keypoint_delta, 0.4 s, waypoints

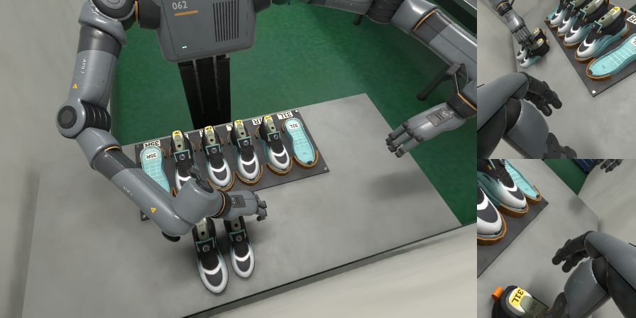R 16 671 206, 2 100 -6, 96 0 27, 70, tips 17 4 124, 28 90 125, 6 90 125, -16 90 121. L 475 560 378, 12 99 5, 93 -13 34, 59, tips 17 -8 124, 27 -84 125, 6 -84 125, -16 -85 121. Base. Camera 796, 1 87 49, 100 -1 0

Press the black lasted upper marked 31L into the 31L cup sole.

R497507459496500497505500498t500500500i500500500m500500500r500500500 L500500500t500500500i500500500m500500500r500500500
